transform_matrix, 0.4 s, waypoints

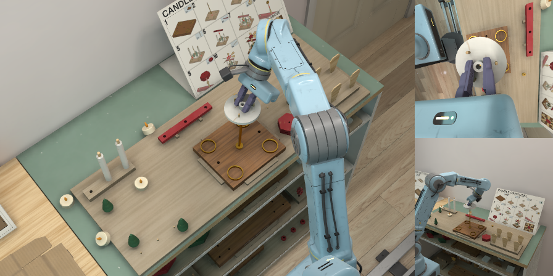R 516 -124 248, 0 54 -84, 100 1 1, 17. Base. Camera -111 452 1400, 44 -32 -84, -65 -76 -5
matrix: -0.008 1.000 0.003 0.516 0.840 0.005 0.543 -0.124 0.543 0.006 -0.840 0.248; gripper: 0.017
base: 0.000 0.000 0.000

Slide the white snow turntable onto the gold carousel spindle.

matrix: -0.008 1.000 0.002 0.517 0.840 0.005 0.542 -0.124 0.542 0.006 -0.841 0.237; gripper: 0.000
